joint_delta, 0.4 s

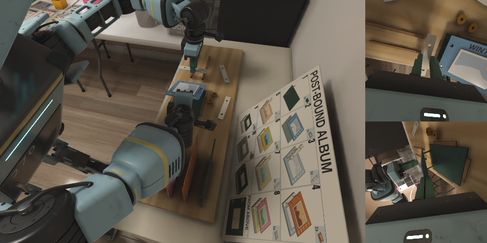R joints 136 -6 -118 75 14 23 3, 485 260 936, -12 89 -43, -1 -43 -90, 1. L joints 141 74 -106 101 -84 92 -156, 478 450 905, -1 0 -100, -5 -100 0, 19. Torso joints 338. Camera 589 -180 1436, -15 56 -81, 98 21 -4

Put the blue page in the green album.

R488498498496496498496499 L500500500500500500500481
